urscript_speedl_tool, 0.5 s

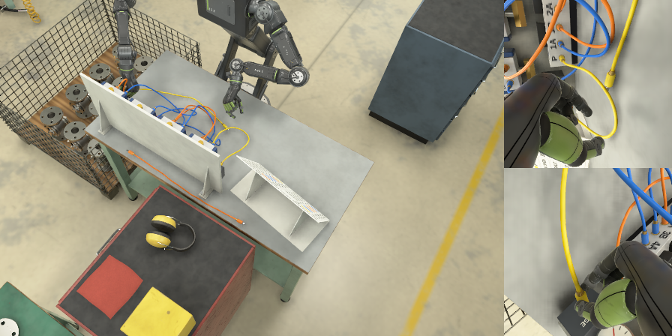R -565 1665 1290, -62 73 -30, 76 48 -43, 3, tips 13 32 125, 17 55 126, 7 45 63, -10 43 56, -22 42 51. L -17 1685 1213, 46 67 -58, 78 0 62, 17, tips 15 -24 124, 15 -70 125, 6 -44 74, -10 -40 66, -21 -39 59. Base. Camera 2550, 3 88 48, 100 -3 0

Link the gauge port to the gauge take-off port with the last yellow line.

speedl(in_tool([-0.010, 0.008, 0.002, 0.02, 0.00, -0.02]), a=5) # right
rq_move(255) # right
set_thumb([0.000, 0.000, 0.000]) # right
set_index([0.000, 0.000, 0.000]) # right
set_middle([0.000, 0.000, 0.000]) # right
set_ring([0.000, 0.000, 0.000]) # right
set_little([0.000, 0.000, 0.000]) # right
speedl(in_tool([0.000, 0.001, 0.000, 0.00, 0.00, 0.00]), a=5) # left
rq_move(209) # left
set_thumb([0.000, 0.000, 0.000]) # left
set_index([0.000, 0.000, 0.000]) # left
set_middle([0.000, 0.000, 0.000]) # left
set_ring([0.000, 0.000, 0.000]) # left
set_little([0.000, 0.000, 0.000]) # left
set_base([0.000, 0.000, 0.000])
